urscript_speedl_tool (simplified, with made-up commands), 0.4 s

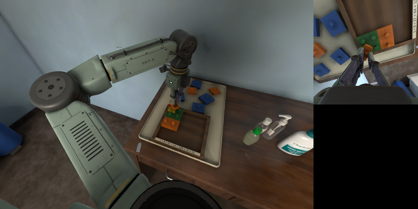R 79 419 426, 0 100 0, -67 0 -74, 11. Base. Camera 517, 0 73 69, 100 0 0

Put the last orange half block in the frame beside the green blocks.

speedl(in_tool([0.063, -0.022, 0.000, 0.00, -0.01, -0.71]), a=5)
rq_move(240)
set_base([0.000, 0.000, 0.000])
